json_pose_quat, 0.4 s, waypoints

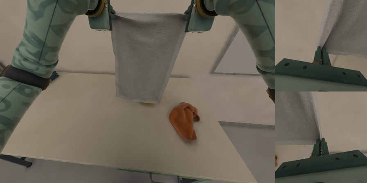R 580 -107 1338, 97 3 -22, 22 0 97, 4. L 575 151 1339, 98 1 -22, -22 0 -98, 4. Base. Head 7 40. Camera 168 10 1340, 76 9 -64, 12 -99 0
{"right": {"position": [0.580, -0.107, 1.338], "rotation": [0.434, 0.547, 0.559, 0.448], "gripper": 0.004}, "left": {"position": [0.575, 0.151, 1.339], "rotation": [0.444, -0.556, 0.549, -0.440], "gripper": 0.004}, "base": [0.000, 0.000, 0.000], "head": [0.122, 0.699]}

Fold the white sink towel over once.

{"right": {"rotation": [0.433, 0.547, 0.560, 0.448], "gripper": 0.002}, "left": {"position": [0.575, 0.152, 1.339], "rotation": [0.444, -0.556, 0.549, -0.438], "gripper": 0.003}, "head": [0.125, 0.699]}
